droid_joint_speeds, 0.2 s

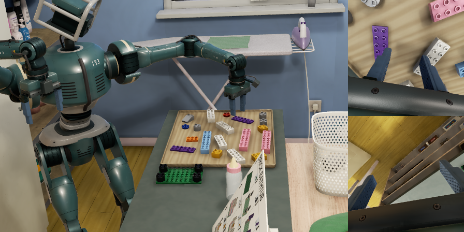R joints -31 139 50 93 130 -94 18, 433 -250 326, 1 0 -100, -35 94 0, 110. L joints 96 94 -98 92 -90 88 10, 348 567 78, 0 -1 -100, 21 -98 1, 50. Torso joints 367. Base. Camera 1961 -648 945, -80 45 -40, 52 85 -7

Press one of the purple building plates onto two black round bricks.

[0.00, 0.00, 0.00, 0.00, 0.00, 0.00, 0.00, 0.00, -0.08, 0.24, 0.04, -0.25, 0.01, -0.04, -0.09, 0.55, 0.000, 0.000, 0.000, 0.00]
